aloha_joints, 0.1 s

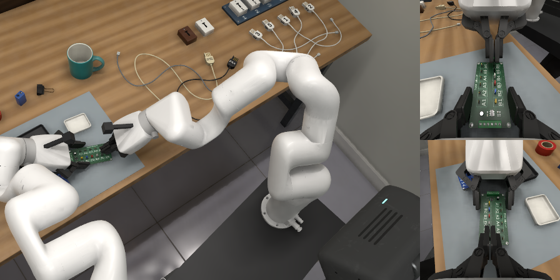R joints -35 34 70 131 48 -5 -90, 550 -32 50, 35 63 -69, 87 -48 0, 2. L joints 22 53 -20 73 67 94 -134, 598 40 24, -41 -75 -52, -87 49 -1, 59. Camera 86 373 1309, 19 -45 -87, -72 -67 19
[0.384, 0.923, -0.347, 1.279, 1.166, 1.641, -2.333, 0.66, -0.608, 0.592, 1.220, 2.287, 0.844, -0.079, -1.579, 0.02]

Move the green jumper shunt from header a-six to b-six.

[0.388, 0.932, -0.348, 1.295, 1.164, 1.625, -2.346, 0.54, -0.603, 0.608, 1.218, 2.289, 0.841, -0.094, -1.584, 0.00]
